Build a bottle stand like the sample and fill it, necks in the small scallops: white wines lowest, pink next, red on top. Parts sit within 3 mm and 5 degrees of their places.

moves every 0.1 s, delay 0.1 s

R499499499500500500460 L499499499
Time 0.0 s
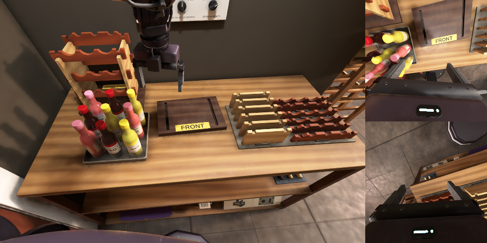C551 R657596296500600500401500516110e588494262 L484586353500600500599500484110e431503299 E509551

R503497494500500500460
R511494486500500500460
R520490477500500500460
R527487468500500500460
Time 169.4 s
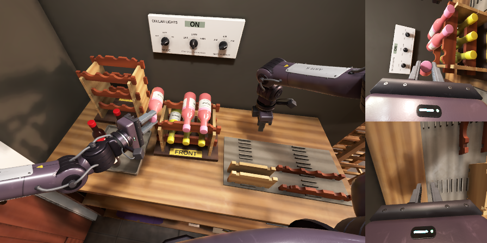C550 R588652366518598497482500402023e598549306 L477611348558515580500598481028e381563260 E488550

L525516500511506499500
L514513499507504499500
L505507499
hold
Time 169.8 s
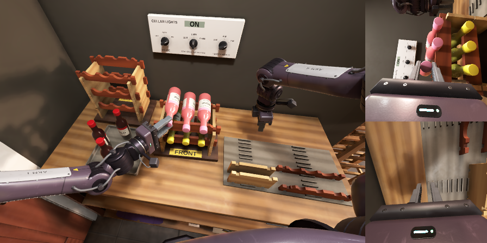C550 R588652366518598497482500402023e597548306 L490619349568501574500600499028e390573269 E488550

hold
hold
hold
hold
hold
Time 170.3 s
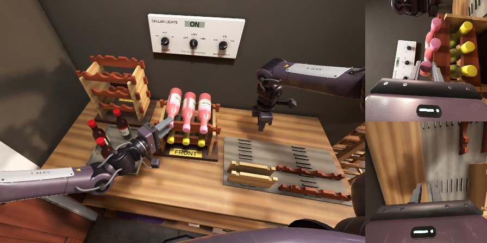C550 R588652366518598497482500402023e597549306 L491620349568501574499600499028e391573269 E488550

L498497499
hold
L498498499
hold
hold
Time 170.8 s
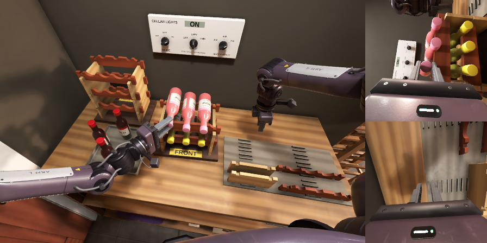C550 R588652366518598497482500402023e597549306 L490620349568501573500600499028e391573269 E488550

L500505498503500499500
L500512498
L499512499
L499507499502500500500
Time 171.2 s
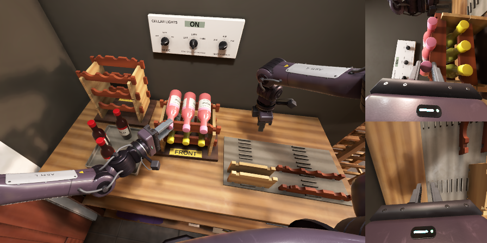C550 R588652366518598497482500402023e597548306 L490624349568500573500600500028e392576270 E488550

hold
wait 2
L499499499501500500520
hold
hold
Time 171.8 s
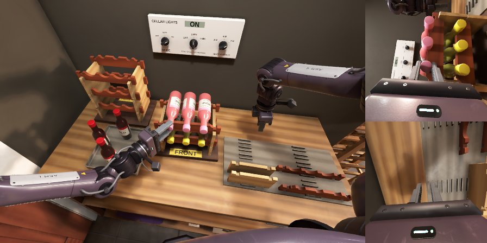C550 R588652366518598497482500402023e597548306 L490625350568499574500600501028e393578270 E488550

hold
L499500498
hold
R498499496 L498500497
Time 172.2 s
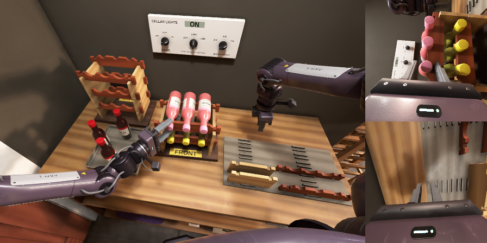C550 R588652367518598497482500402023e597549307 L490625350568499574500600502048e393578270 E488550

R494498487 L490499489
R488498475 L482498480499500500500
R481498462 L477496478496500500500
R477498453 L474495481492500500500e477486476
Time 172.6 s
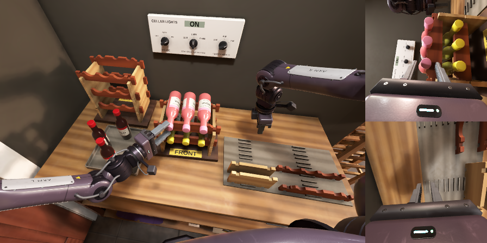C550 R587652363518598497482500402023e600548304 L488625347568499574500600501048e389576266 E488550

R476498451 L472495487488499500500
R476499451 L471495492484499501500
R476499452499499499500 L471496494481499501500e479475471
R477499454 L472496495481499501500e482480469
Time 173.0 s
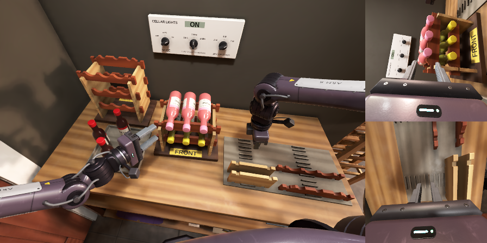C550 R576652341518598498482501402023e609548298 L475623340567513573499599483048e379568256 E488550

R481499462 L472495495481499501500e487478475
R487499472 L473495495481499501500
R493500485 L474496495481499501500
L474496495481499501500
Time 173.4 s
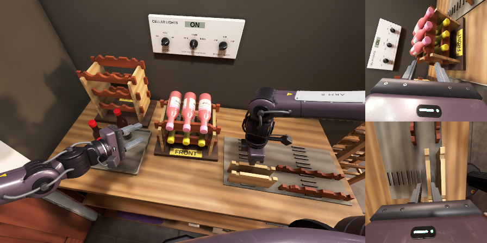C550 R568652325520598497483500401023e611549296 L462621339565535568499590456048e373558243 E488550

L474495495481499501500
L474495494481499501500
L474494494481500501500
L473494493481500501500
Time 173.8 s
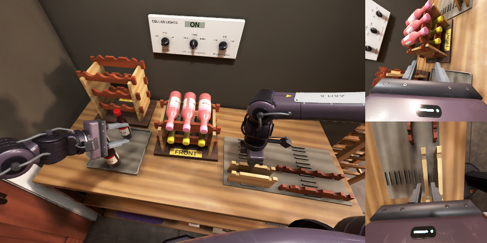C550 R567652324519598497483500401023e610549296 L451620336563553556499573432048e371552237 E488550

L473495494481499502500
L474495494481499502500
L475494494481499501500e505486514
L475494493482499501500
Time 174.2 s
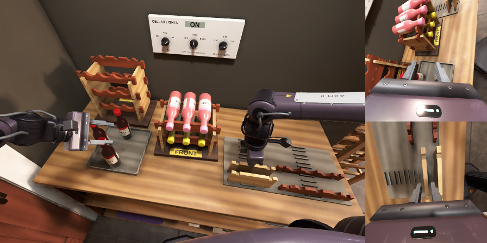C550 R567652324519598497483500401023e610549296 L440618334562567542499554416048e371548237 E488550

L474494493482499502500
L474494493481500501500
L474493493481500501500
L475494493482499501500
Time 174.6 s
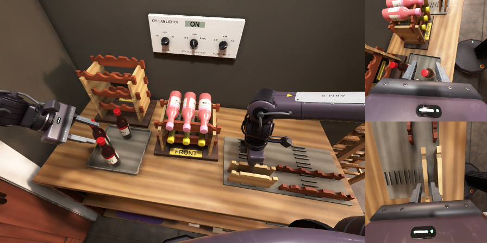C550 R567651324519598497483500401023e611549296 L427614332560577520500524403048e373542243 E488550

L481494494486499501500
L487496495490500501500
L493497497494500501500
hold
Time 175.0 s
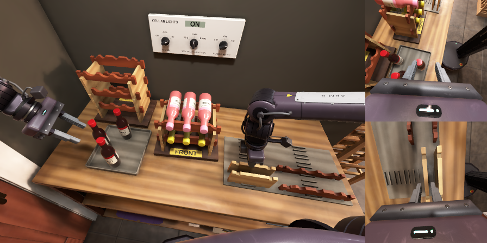C550 R567651324519598497483500401023e611549295 L418612329559580503502503400048e377537251 E488550

hold
hold
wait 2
R502500499 L501501499
hold
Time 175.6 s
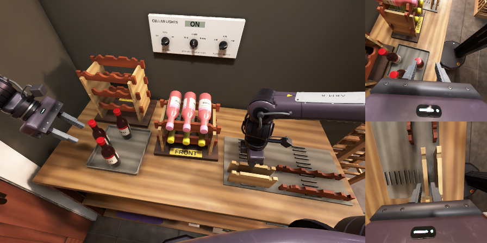C550 R567651324519598497483500401023e611549295 L418611329559581501502500400048e377536252 E488550

L501500498
hold
R500499499
R500501499
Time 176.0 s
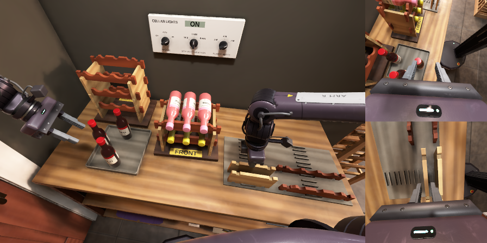C550 R568652324519598497483500401023e611549295 L418612329559581501502500400048e377537252 E488550

R500512499
R500523499e492506508
R500526499e492507510
R500523499501500501500e493506507 L501499499
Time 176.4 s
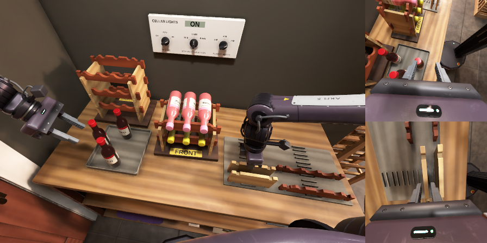C550 R568655324519598496483500401023e609550297 L418612329559581501502501400048e377537252 E488550

R500514499e496504504
hold
hold
R500498499500500500477
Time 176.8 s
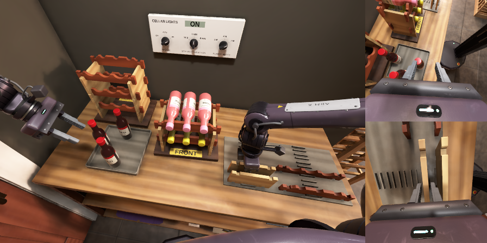C550 R567664324518598497483500401023e608552298 L418612329559581501502500400048e377537252 E488550

R500499499
hold
hold
hold
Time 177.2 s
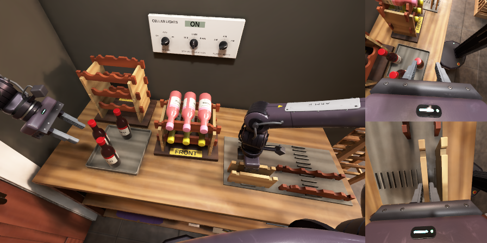C550 R567663324519598497483500401012e608552298 L418612329559581501502500400048e377537252 E488550

hold
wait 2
R501490499
R500478499
R494466501500496500500
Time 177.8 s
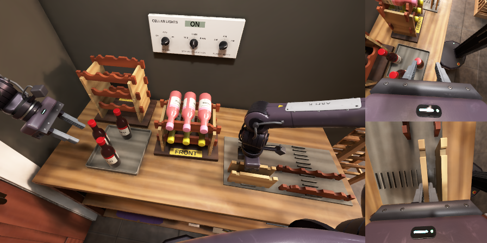C550 R568662324519598497483500401012e609552298 L418612329559581501502500400048e377537252 E488550

R487458504500492500500
R480456508500488500500e491481508
R474457510499484499500e481474516
R471459511499482499500e476466517
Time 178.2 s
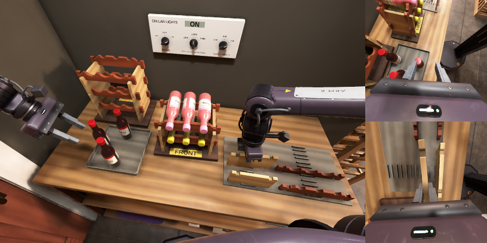C550 R562645326518598499494500400012e609546297 L418612329559581501502500400048e377537252 E488550

R470461511499481500500e473462514
R471461511499481500500e472463511
R472462510500482500500e471462507
R472464511500482500500e472467505
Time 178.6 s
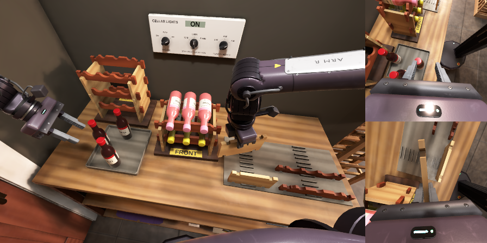C550 R549628331519598503523499403012e598530303 L418612329559581501502500400048e378537252 E488550

R470465512500481500500e472470503
R470466512499482500500e470471501
R470468513500482500500e472477501
R468471514500482500500e473483502
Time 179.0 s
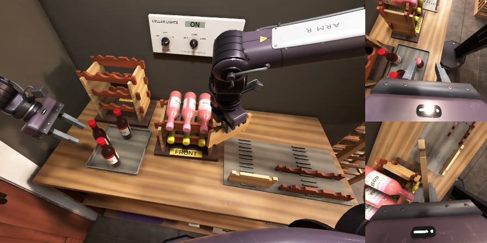C550 R536612337518598508549498413012e586516303 L418612329559581501502500400048e377537252 E488550

R467474515500481500500e471486503
R465479517500481500500
R462483519501482501500
R461488520501482501500
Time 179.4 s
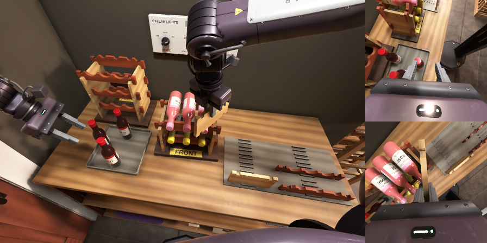C550 R521601344515598512572497431012e574509304 L418612329559581501502500400048e378537252 E488550

R460492521501482501500
R460495521501482501500
R460497521501481501500e461502504
R460500521501481501500e461506504
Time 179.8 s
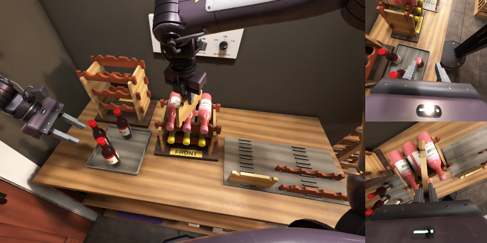C550 R503597353510598516588499453012e559508307 L418612329559581501502500400048e378537252 E488550

R461505521501482501500e462514506
R465515520500483501500
R471522518500485501500
R482525512501490501500
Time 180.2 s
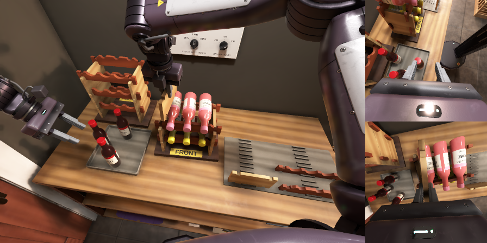C550 R487599362505598518597499476012e543513309 L418612329559581501502501400048e378537252 E488550

R493523505501495501500
R500513500
hold
R502499498
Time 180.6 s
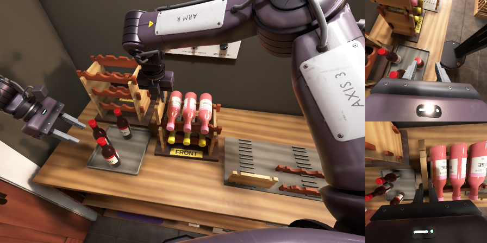C550 R480610366502598519599500489012e538519310 L419612329559581501502500400048e378537251 E488550

hold
hold
hold
hold
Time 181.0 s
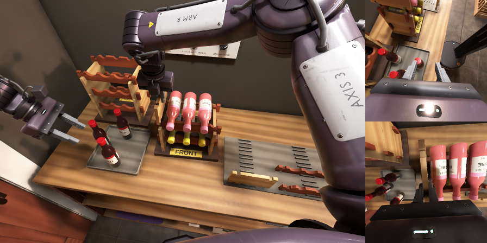C550 R480610367502598519599500489012e538519311 L418612329559581501502501400048e378537251 E488550

hold
R502499499
R502500499
R502504499
R502507499
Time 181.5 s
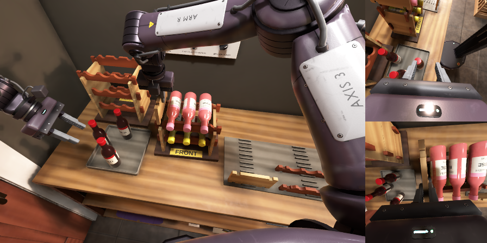C550 R480610367502598519599500489012e538519311 L418612329559581501502500400048e378537251 E488550

R502509499
R502509499
R502507499
R502506499
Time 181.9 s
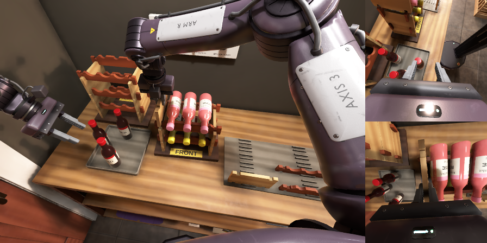C550 R480614367502598519599500489012e538521312 L418612329559581501502500400048e378537251 E488550

R502506498
R502507498
R502504499
hold
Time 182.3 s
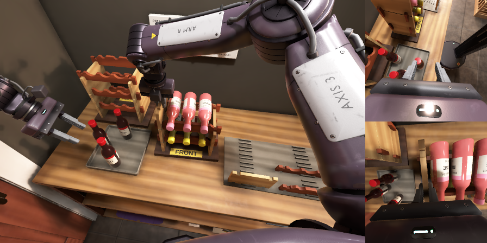C550 R480617367502598519599500489012e538523313 L418612329559581501502501400048e378537251 E488550

hold
R502500499500500500513
hold
hold
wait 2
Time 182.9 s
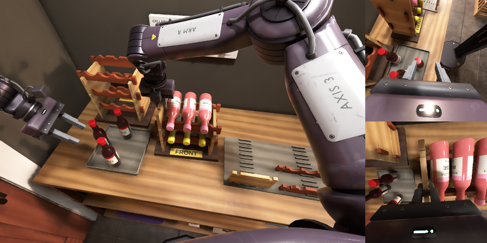C550 R480618367502598519599500489024e538523313 L418612329559581501502501400048e378537252 E488550

R501499499
R501492499
R501481499
R503474498
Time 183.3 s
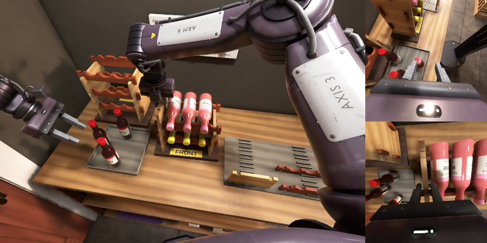C550 R480616367502598519599500489025e538523312 L418612329559581501502500400048e378537251 E488550

R506477495500502500500
R514484491500506501500
R525492486499511501500
R534498482499515501500e529494501
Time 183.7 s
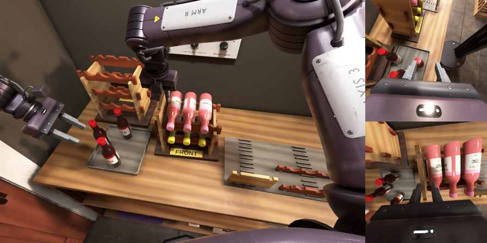C550 R484607364502598519598501483025e542517311 L419612329559581501502501400048e378537252 E488550

R539504479499517502500e533496501
R540506478499518502500
R540508477498518501500
R539509478498519501500
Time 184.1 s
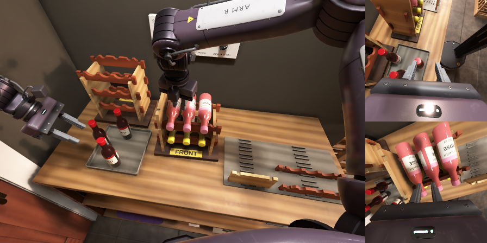C550 R500609356504599516591503458025e558515311 L418612329559581501502500400048e378537252 E488550

R539510478499519502500
R539511478499518502500
R539512477498518501500
R538513477498518501500e529507493
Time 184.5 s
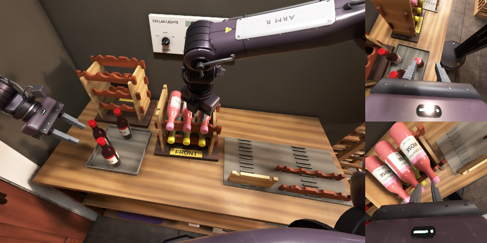C550 R517614346506599513575504434025e575518309 L418612329559581501502500400048e378537252 E488550

R537515478499518501500
R534517479499518501500
R533521478498519502500
R532524478498519502500
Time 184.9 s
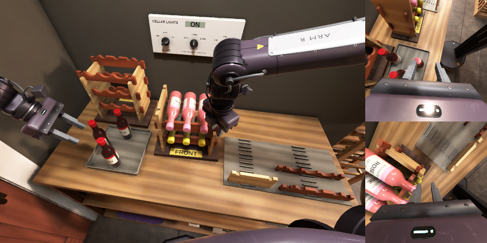C550 R532621337507599509553504416025e589522306 L418612329559581501502501400048e378537252 E488550

R531525478499518501500
R530526479499518501500
R529527479499518502500
R529527479499518502500e526527484
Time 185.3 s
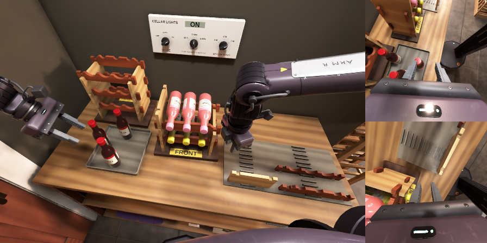C550 R545633328506600505527503404025e601530300 L418612329559581501502500400048e377537252 E488550

R529527478498518501500e526530482
R529527478498518501500e524529479
R528526479499518501500e522527476
R525523482499516501500e519522477
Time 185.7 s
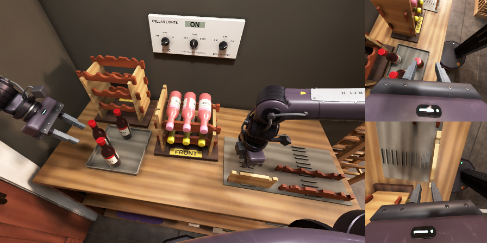C550 R556643320505600501503501400025e613543291 L418612329559581501502500400048e377537252 E488550

R519517486499512501500
R512511491500508501500
hold
R500500499
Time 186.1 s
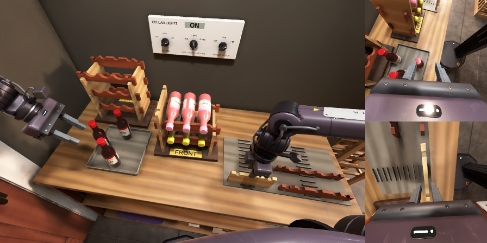C550 R565653314503600499483500401025e620550282 L418613329559581501502500400048e377537252 E488550

R499499499
hold
hold
hold
R500512499e498506506
